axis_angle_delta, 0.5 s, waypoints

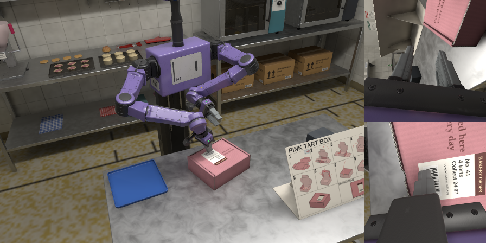R 499 -116 939, -3 34 -94, 99 10 0, 0. L 404 6 1012, 92 9 -38, -38 -4 -93, 40. Base. Camera 1444 -768 1838, -74 40 -54, 51 86 -7

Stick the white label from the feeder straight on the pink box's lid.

right position: 0.0 -0.6 3.2; rotation: -0.93 -0.36 0.10 0.1; gripper: 4.0
left position: 0.0 0.0 0.0
base: 0.0 0.0 0.0
